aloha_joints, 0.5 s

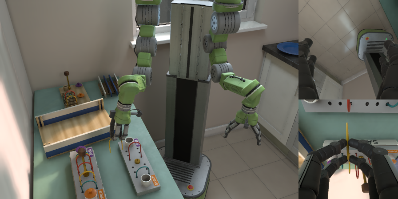R joints -12 29 11 77 113 138 91, 627 -141 177, 19 -20 -96, 73 68 1, 0, tips 18 -9 146, 18 7 146, -18 8 146, -18 -8 146. L joints 32 -32 70 73 56 -142 114, 371 378 127, 0 0 -100, 0 -100 0, 126, tips 18 74 147, 18 -74 147, -18 -74 147, -18 74 147. Torso joints 835. Base. Camera 1428 335 974, -78 -31 -55, -36 93 -1
[0.558, -0.564, 1.218, 1.268, 0.971, -2.484, 1.984, 1.00, 0.018, 0.074, 0.147, 0.018, -0.074, 0.147, -0.018, -0.074, 0.147, -0.018, 0.074, 0.147, -0.209, 0.512, 0.197, 1.342, 1.975, 2.414, 1.588, 0.00, 0.018, -0.009, 0.146, 0.018, 0.007, 0.146, -0.018, 0.008, 0.146, -0.018, -0.008, 0.146, 0.835, 0.000, 0.000, 0.000]

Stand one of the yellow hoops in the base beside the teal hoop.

[0.558, -0.564, 1.219, 1.268, 0.972, -2.485, 1.984, 1.00, 0.018, 0.074, 0.147, 0.018, -0.074, 0.147, -0.018, -0.074, 0.147, -0.018, 0.074, 0.147, -0.399, 0.699, 0.031, 1.128, 2.129, 2.165, 1.990, 0.00, 0.018, -0.002, 0.143, 0.018, -0.001, 0.143, -0.018, 0.000, 0.143, -0.018, 0.002, 0.141, 0.835, 0.000, 0.000, 0.000]
